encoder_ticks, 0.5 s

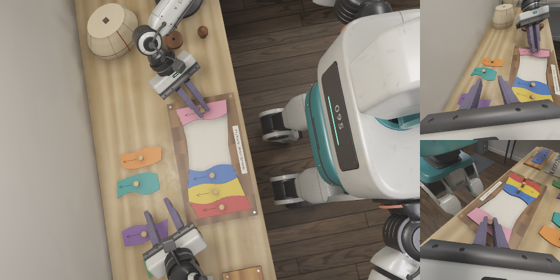R joints 81 46 -99 85 -50 75 -95, 403 -132 37, -41 56 -72, 83 55 -5, 14. L joints 84 54 -89 98 -73 47 -30, 548 125 124, 28 -63 -72, -91 -41 1, 46. Torso joints 324. Base. Camera 409 109 1039, -2 -15 -99, -99 15 -1
2967,2567,919,3014,1484,2906,972,14,3006,2667,1036,3165,1216,2584,1704,46,324,0,0,2048

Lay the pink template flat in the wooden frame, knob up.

2964,2578,921,3031,1470,2884,965,0,3006,2666,1036,3165,1216,2584,1703,46,324,0,0,2048
